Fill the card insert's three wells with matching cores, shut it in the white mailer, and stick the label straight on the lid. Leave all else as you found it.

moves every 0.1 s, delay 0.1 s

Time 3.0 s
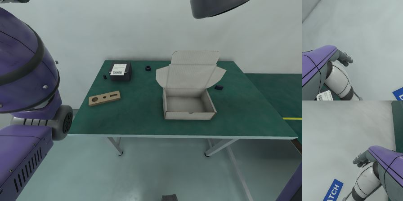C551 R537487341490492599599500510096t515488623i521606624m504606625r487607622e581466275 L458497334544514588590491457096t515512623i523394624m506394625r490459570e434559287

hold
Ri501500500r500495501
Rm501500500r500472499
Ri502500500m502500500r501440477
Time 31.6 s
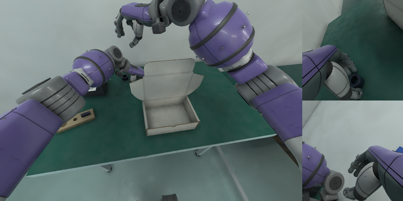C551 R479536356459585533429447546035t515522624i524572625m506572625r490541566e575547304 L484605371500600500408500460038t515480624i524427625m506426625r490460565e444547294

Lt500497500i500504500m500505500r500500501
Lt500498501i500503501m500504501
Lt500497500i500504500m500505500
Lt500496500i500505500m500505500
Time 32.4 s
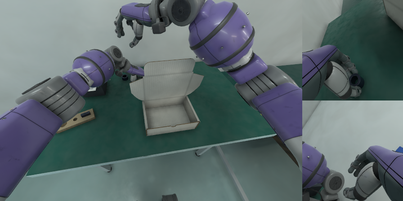C551 R479536356459585533429447546035t515522624i524572625m506572625r490541566e575547304 L484605371500600500408500460026t515476624i524434625m506436625r490460566e444547294

L500499500t501485496i499506498
L500494500i499507498m500506498r500500497
L500489500t501487497i499508498r500500497
L500487500
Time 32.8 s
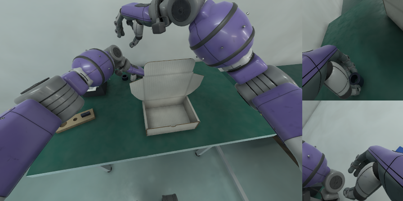C551 R479536356459585533429447546035t515522624i524572625m506572625r490541566e575547304 L484604371500600500408500460024t515473624i524433625m506435625r490460562e443547294

L500488500r500500497
L500492500
Lr500499497
hold
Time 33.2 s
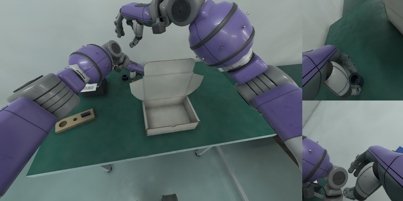C551 R479536356459585533429447546035t515522624i524572625m506572625r490541566e575547304 L484600371500600500408500460024t515473624i524433625m506435625r490460559e441545294

hold
L493498496504496499500r500499498e470503492
L485495490509493498500
L478495483512491497500
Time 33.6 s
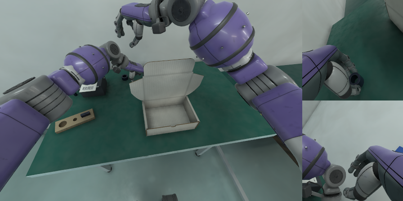C551 R479536356459585533429447546035t515522624i524572625m506572625r490541566e574547304 L482599370500600504410502457024t515473624i524433625m506435625r490458557e436545293

L474494479515489496500
L470494475517488495500
L467491472518487495500
L460488466516483495500
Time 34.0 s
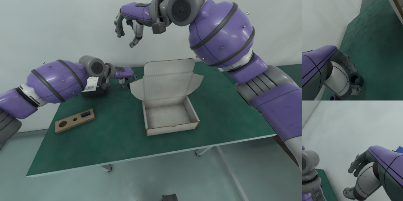C551 R480536356459585533429447546035t515522624i524572625m506572625r490541566e575547304 L470596362503596528419519444024t515473624i524433625m506436625r490458556e409550278

L453485462513481494500
L450484462506479494500
L448485462501478495500
L448488463499478495500
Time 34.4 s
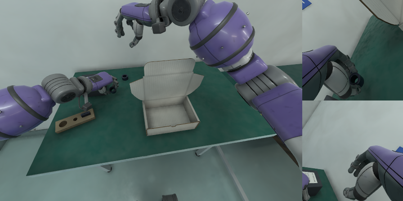C551 R480536356459585533429447546035t515522624i524572625m506572625r490541566e575547304 L450590347500591542440534427024t515473624i524433625m506436625r490458556e389552254

L448491462497478495500
L448496462494477495500
L449502463489477495500
L449508464483478493500
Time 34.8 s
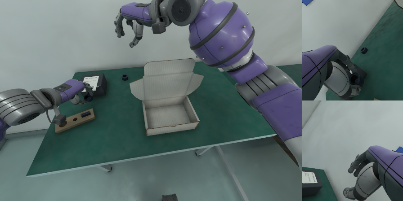C551 R480536356459585533429447546035t515522624i524572625m506572625r490541566e575547304 L427587330493593536470532410024t515473624i524433625m506436625r490458556e379545232

L451514465480479491500
L454520467480479491500
L464523473484481492500
L477523482490485495500
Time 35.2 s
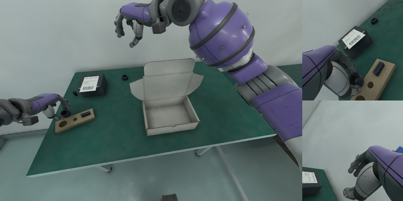C551 R480536356459585533429447546035t515522624i524572625m506572625r490541566e575547304 L407594314499600508502508400024t515473624i524433625m506436625r490458556e376534220

L487518490495490497500
L495509496498495499500
hold
hold
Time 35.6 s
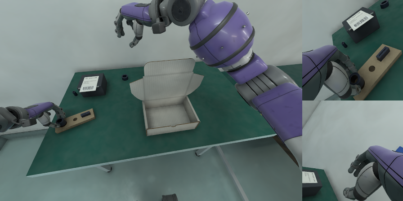C551 R480536356459585533429448546035t515522624i524572625m506572625r490541566e575547304 L403600310502600501515501401024t515473624i524433625m506436625r490458556e376532218

hold
L500501500
L499503500
L498505500
L498505500
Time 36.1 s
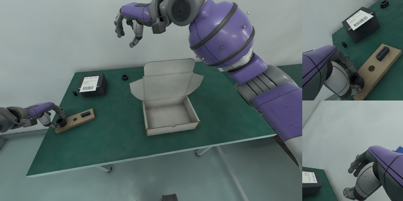C551 R479536356459585533429447546035t515522624i524572625m506572625r490541566e575547304 L402600310502600501515501401024t515473624i524433625m506436625r490458556e376533218

L499506499
L500506499
L500506500499500500500
hold
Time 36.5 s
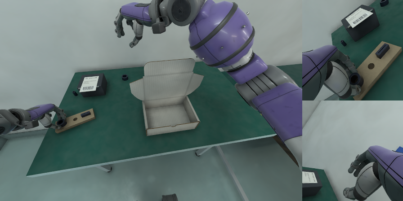C551 R479536356459585533429447546035t515522624i524572625m506572625r490541566e575547304 L402603310502600501515501401024t515473624i524433625m506436625r490458556e376533218

L500500500500500500500
hold
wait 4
Lt502489497i499506499m500504499r500499500
Lt501496499i500502499m500501499
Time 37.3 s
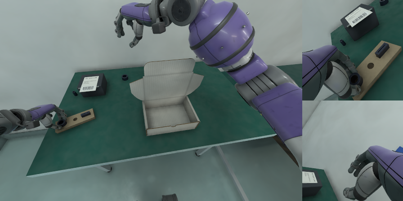C551 R479536356459585533429447546035t515522624i524572625m506572625r490541566e575547304 L402603310502600501515501401024t515473624i524433625m506436625r490458556e376534219

Lt500501500i500499500m500499500r500501500
Lr500501500
Lt500502500i500498500m500498500
Lt500503500i500498500m500498500
